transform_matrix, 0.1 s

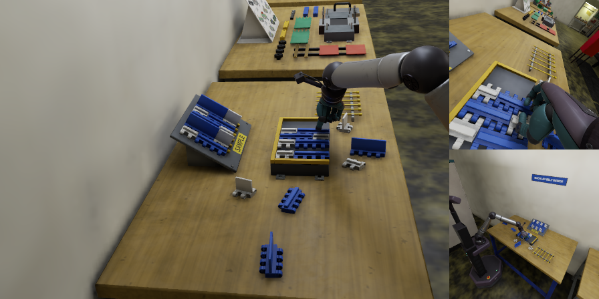R 508 -467 70, 22 6 -97, -10 -99 -8, 7, tips 18 31 106, 18 63 108, 7 44 74, -10 40 66, -21 39 59. Base. Camera 471 1023 766, 20 -87 -45, -98 -18 -8
matrix: 0.969 -0.101 0.223 0.508 -0.116 -0.992 0.056 -0.467 0.216 -0.080 -0.973 0.070; gripper: 0.007; thumb: 0.018 0.031 0.106; index: 0.018 0.063 0.108; middle: 0.007 0.044 0.074; ring: -0.010 0.040 0.066; little: -0.021 0.039 0.059
base: 0.000 0.000 0.000

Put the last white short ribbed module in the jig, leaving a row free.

matrix: 0.932 -0.289 0.218 0.466 -0.293 -0.956 -0.016 -0.422 0.213 -0.049 -0.976 0.075; middle: 0.007 0.044 0.073; little: -0.021 0.039 0.060
